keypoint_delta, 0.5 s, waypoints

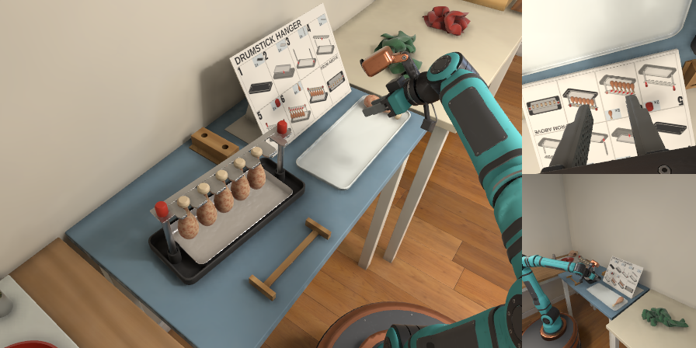R 286 662 857, -54 71 45, -65 -1 -76, 35. Camera 838, 0 73 69, 100 0 0

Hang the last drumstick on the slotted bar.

R650578629497503495501503492
